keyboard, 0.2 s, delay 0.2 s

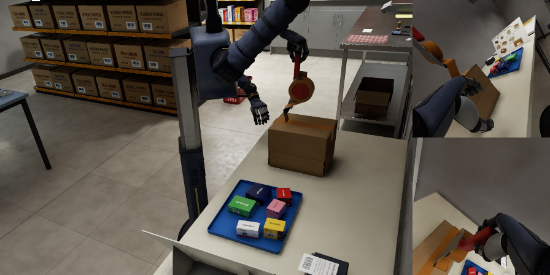R 356 483 1474, 5 99 -10, 89 -9 -46, 16, tips 15 32 124, 24 62 125, 6 63 125, -10 43 56, -22 41 51. L 205 872 1653, 9 88 -47, -17 47 86, 70, tips 15 -4 124, 21 -90 125, 4 -89 125, -13 -90 122, -28 -91 108. Base. Camera 1786, -4 49 87, 100 9 0

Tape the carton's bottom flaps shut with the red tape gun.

R> d25 s50 k4 q2 j2 x15 L> x1
